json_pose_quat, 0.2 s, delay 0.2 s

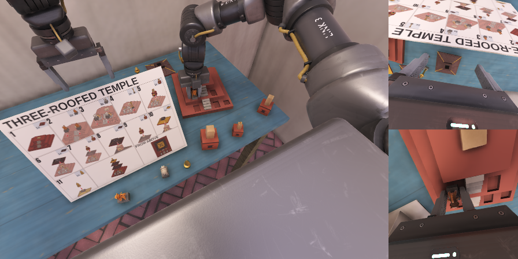R 565 -263 52, 0 0 -100, -22 -98 0, 31. L 566 60 266, 0 0 -100, 5 100 0, 110. Base. Camera 111 -31 592, 47 -24 -85, -46 -89 0
{"right": {"position": [0.565, -0.263, 0.052], "rotation": [0.000, -0.994, 0.111, 0.000], "gripper": 0.031}, "left": {"position": [0.566, 0.060, 0.266], "rotation": [0.001, 0.026, 1.000, 0.000], "gripper": 0.110}, "base": [0.000, 0.000, 0.000]}

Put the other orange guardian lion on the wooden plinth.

{"right": {"position": [0.563, -0.263, 0.099], "rotation": [0.001, -0.993, 0.117, 0.001]}, "left": {"position": [0.567, 0.060, 0.266]}}
